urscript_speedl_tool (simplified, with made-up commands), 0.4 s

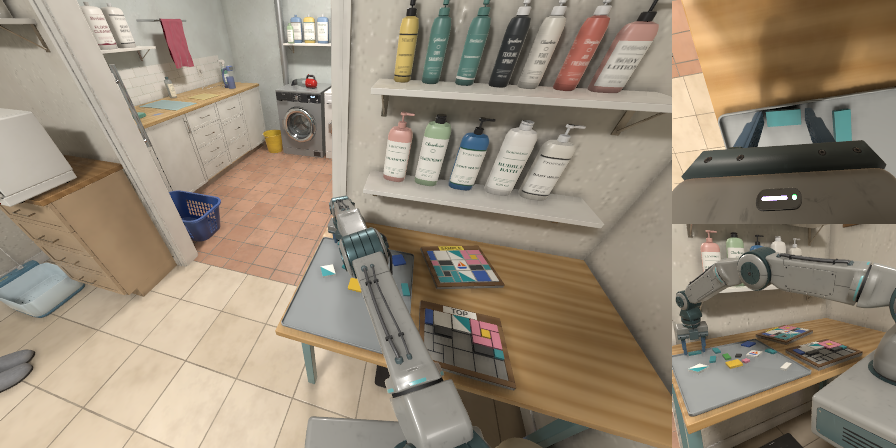R 34 728 792, 8 97 23, 94 1 -35, 59. Base. Camera 749, 0 62 78, 100 0 0

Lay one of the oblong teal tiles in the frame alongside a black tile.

speedl(in_tool([0.002, -0.001, -0.009, 0.00, 0.00, 0.00]), a=5)
rq_move(148)
set_base([0.000, 0.000, 0.000])
